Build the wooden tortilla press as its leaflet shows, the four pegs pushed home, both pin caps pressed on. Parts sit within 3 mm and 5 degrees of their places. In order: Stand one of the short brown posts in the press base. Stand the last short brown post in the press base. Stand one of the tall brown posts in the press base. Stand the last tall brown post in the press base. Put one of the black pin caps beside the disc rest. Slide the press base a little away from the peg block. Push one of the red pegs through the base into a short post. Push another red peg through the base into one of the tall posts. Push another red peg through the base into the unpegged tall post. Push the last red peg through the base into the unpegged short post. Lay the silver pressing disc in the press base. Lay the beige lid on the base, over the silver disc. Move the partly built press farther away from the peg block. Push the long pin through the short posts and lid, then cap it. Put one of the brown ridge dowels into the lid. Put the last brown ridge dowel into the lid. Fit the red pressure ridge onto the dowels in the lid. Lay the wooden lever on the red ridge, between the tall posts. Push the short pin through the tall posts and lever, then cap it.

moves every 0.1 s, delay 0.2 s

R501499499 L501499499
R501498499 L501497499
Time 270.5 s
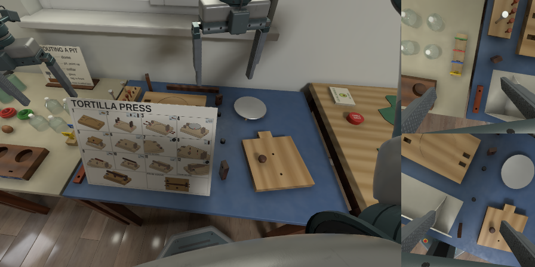C553 R518572347500600500598500520128e602518340 L385594352500600500598500520128e350538275 E488553

R501493499e499495501 L501492499e501494502
R501486499e499488501 L501485499e501487502
R500478499e499480501 L501478499e501480502
R501473499e499476501 L501472499e502476503
R501467499e498473500 L501467499e502472503
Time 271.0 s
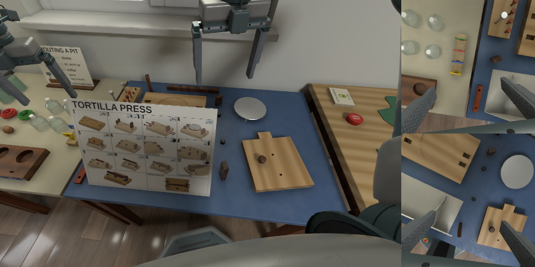C553 R518572347500600500598500520128e602517340 L385594352500600500598500520128e350537275 E488553

R501470499e499475500 L501470499e502474503
R501475499e499478501 L501475499e501477503
R501475499e499477501 L501475499e501477503
R500474499e499476501 L501473499e501475503
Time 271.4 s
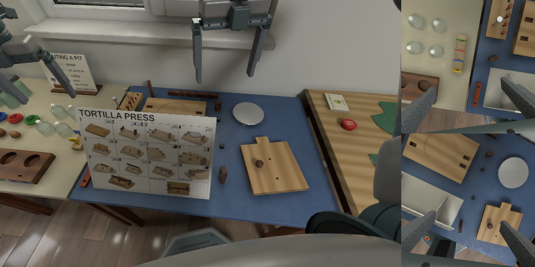C553 R518570347500600500598500520128e601516339 L385592352500600500598500520128e350536275 E488553

R500473499e499475501 L501472499e501475502
R501474498e499476501 L501473499e501475502
R501474499e499476501 L500474499e501475503
R501474499e499476501 L500474499e501475502
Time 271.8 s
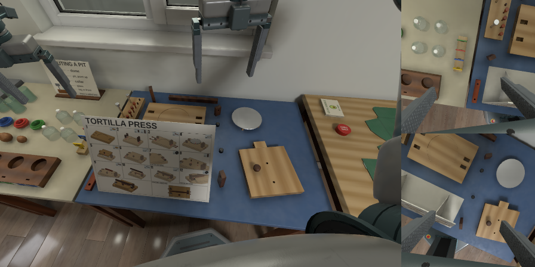C553 R518570347500600500598500520128e601516339 L385592352500600500598500520128e350536275 E488553

R501474499e499476501 L501474499e501475503
R501474499e499476501 L501473499e501475503
R501474499e499476501 L501473499e501475503
R501476499e499477501 L501475499e501476503
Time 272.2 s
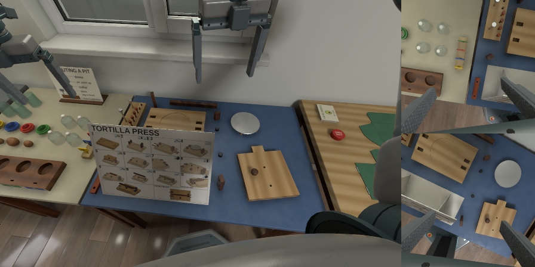C553 R518570347500600500598500520128e601516339 L385592352500600500598500520128e350536275 E488553

R501480499e500479502 L501480499e501478502
R501487499e500485502 L501487499e501484502
R501493499 L501493499
hold
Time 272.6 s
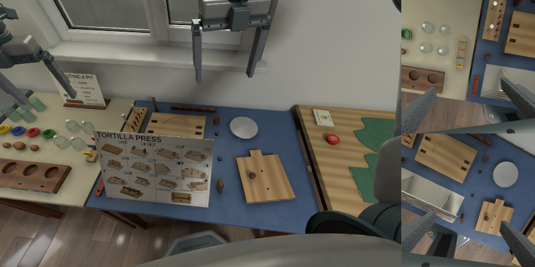C553 R518571347500600500598500520128e602517340 L385594352500600500598500520128e350537275 E488553

hold
hold
hold
L504506500499499500480
L507516502498498499460
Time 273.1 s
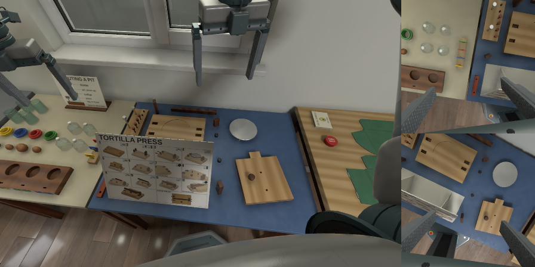C553 R518572347500600500598500520128e602518340 L385595352500600500598500520128e350538275 E488553

L511532506496497498469
L515544509495495498462
L518554511493494497500
L520559512493493497494e518527530
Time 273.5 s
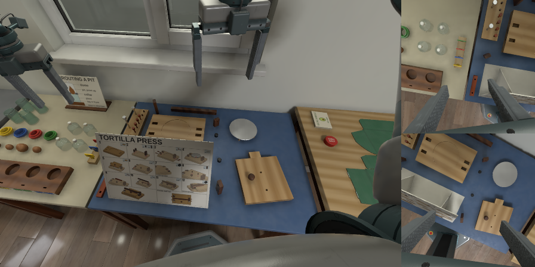C553 R518572347500600500598500520128e602518340 L387602353502600497597499523063e352543279 E488553

L521561511492493497500e520528530
L521561511493493497500e522528530
L521561510493493498500
L521561510493493498500
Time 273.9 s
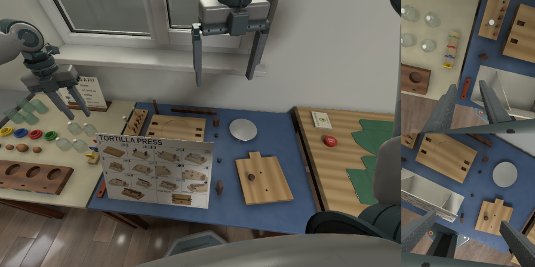C553 R518573347500600500598500520128e602519339 L394624358506599487595498531044e358552289 E488553

L522561510494493498500
L521561509494493498500
L521559508495493498500
L519555507495494499500e533534521
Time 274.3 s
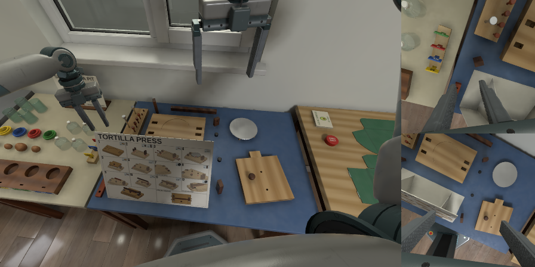C553 R518571347500600500598500520128e601517339 L402644361511597478592499539044e367563298 E488553

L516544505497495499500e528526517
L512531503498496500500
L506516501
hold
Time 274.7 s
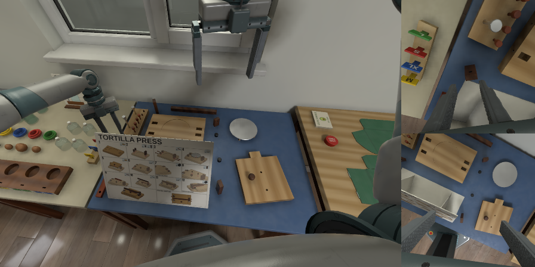C553 R518572347500600500598500520128e601518339 L408664364514595473589500546044e377575304 E488553

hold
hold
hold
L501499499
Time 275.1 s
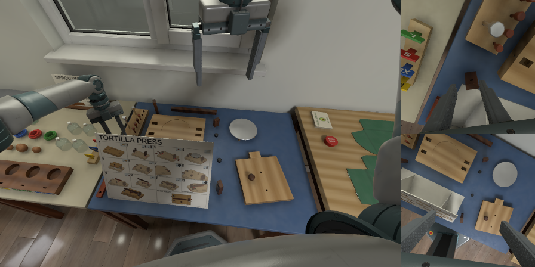C553 R518572347500600500598500520128e602518339 L409667365514595473588500547044e378576304 E488553

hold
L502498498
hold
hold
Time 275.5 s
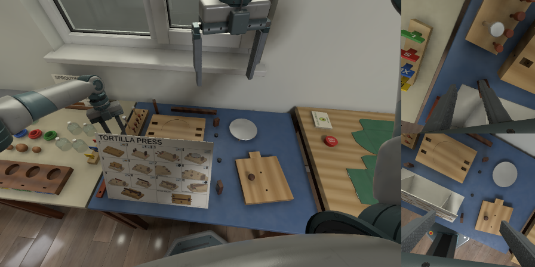C553 R518572347500600500598500520128e601518339 L409667365514595473588500547044e378576304 E488553

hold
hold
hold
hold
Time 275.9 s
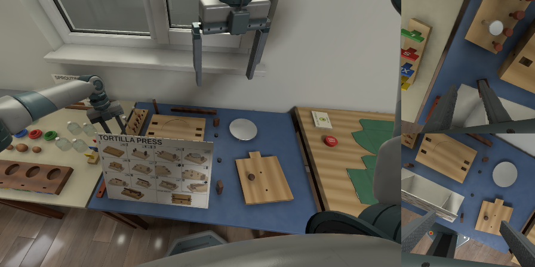C553 R518572347500600500598500520128e602518339 L409667364514595473588500547044e378576304 E488553

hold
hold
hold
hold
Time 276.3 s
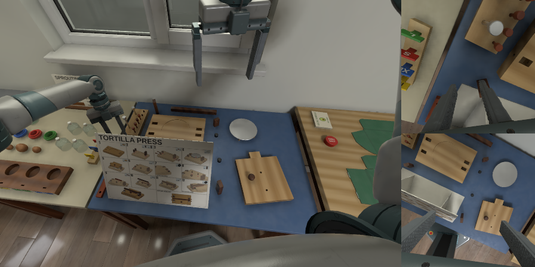C553 R518572347500600500598500520128e601518339 L409667364514595473588500547044e378576304 E488553

L506499496500499500500
L514500493500498500500
L523500490500496499500
L529500488500495499500
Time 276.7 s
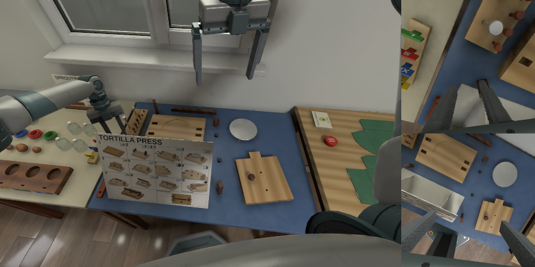C553 R518572347500600500598500520128e602518339 L410667364514595473588500548044e377576304 E488553

L528500488500495499500
L524499490
L514499494500498500500
hold
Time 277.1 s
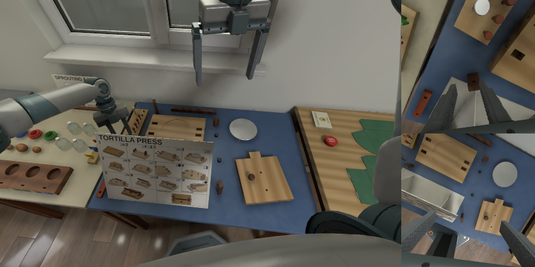C553 R518572347500600500598500520128e601518339 L419668360517595474585500553044e376577303 E488553

hold
hold
hold
hold
hold
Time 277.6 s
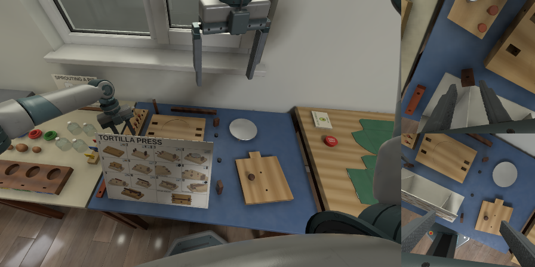C553 R518572347500600500598500520128e601518339 L422668359517595474584500554044e376577303 E488553

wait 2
L500501498
L501505498
L502511496
L503516495
L503519494
L503519494e506509502
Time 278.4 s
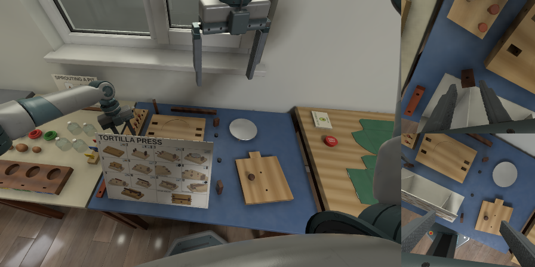C553 R518572347500600500598500520128e601518339 L422670359517595474584500554044e377579303 E488553

L503516495
L503511496
L502506497
L501502498
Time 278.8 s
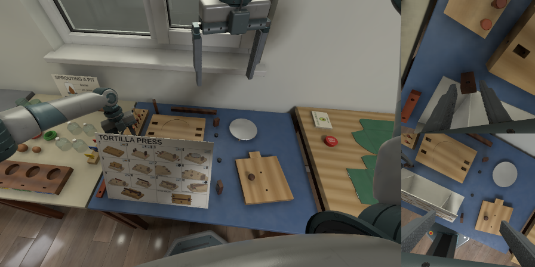C553 R518572347500600500598500520128e601518339 L423677357517595474584500554044e378581303 E488553

hold
L500499499500500500460
L500499499500500500460
L500499499500500500470
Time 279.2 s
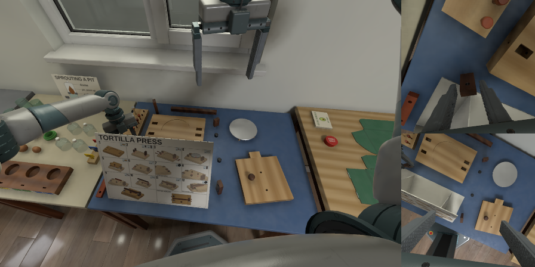C553 R518572347500600500598500520128e601518339 L423678357517595474584500554042e378582303 E488553

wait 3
L500496499
L500492499
L500484499
L501476499
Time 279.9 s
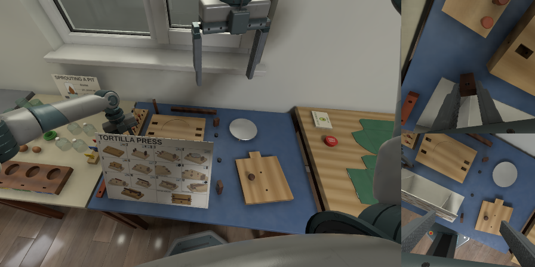C553 R518572347500600500598500520128e601518339 L423677357517595474584500554029e378581302 E488553

L501465499
L501455499
L500447499e491472500
L500441499e492469501
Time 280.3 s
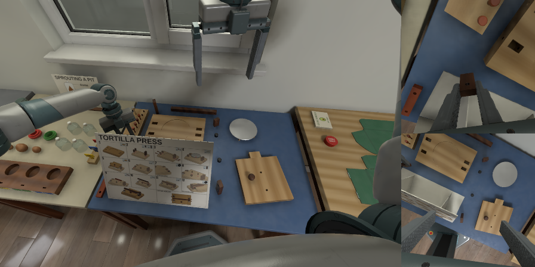C553 R518572347500600500598500520128e601518339 L424666357517595474584500554029e375576302 E488553

L500438499e493467501
L500437498
L500437498
L500437498
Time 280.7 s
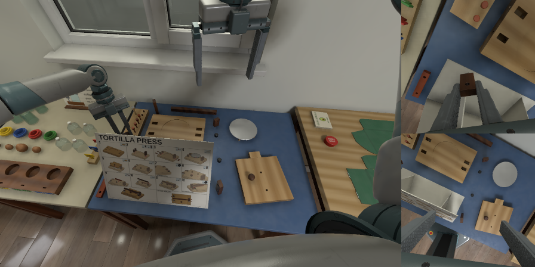C553 R518572347500600500598500520128e601518339 L423645357517595475584499554029e371564301 E488553

L500440499
L500445499e501472503
L501457499
L500469499
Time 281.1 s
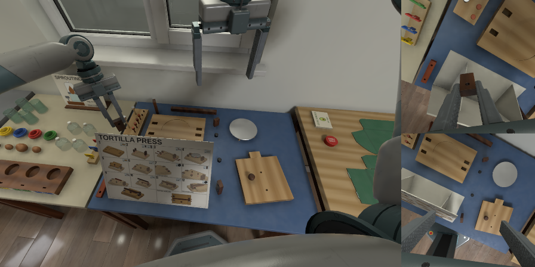C553 R518572347500600500598500520128e601518339 L423624357517595474584500554029e369554300 E488553

L501483499
hold
hold
hold
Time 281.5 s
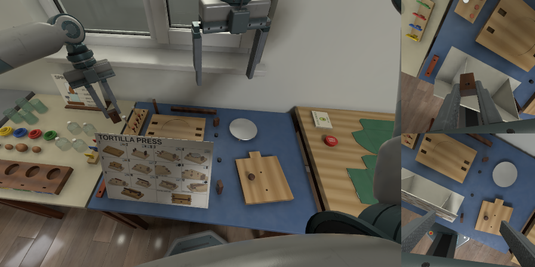C553 R518572347500600500598500520128e601518339 L423616357517595474584500554029e369549300 E488553

hold
B501503494
B502507485
B503513473
B505518463
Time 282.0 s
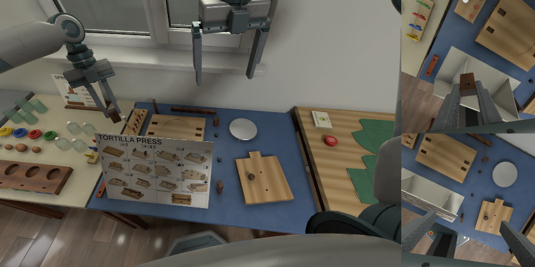C553 R518572347500600500598500520128e602518339 L423616357517595474584500554029e369549302 E488553

B507522453
B508526445
B509530437
B510533430
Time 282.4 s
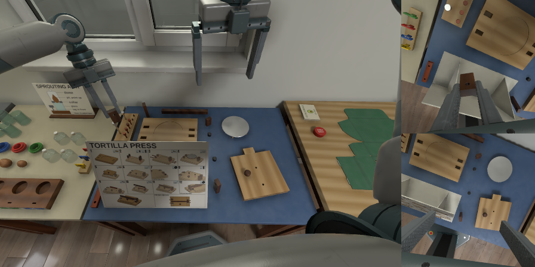C553 R518572347500600500598500520128e602518337 L423616357517595474584500554029e369550304 E488553

B511534425
B511536423
B512537421
B512537420
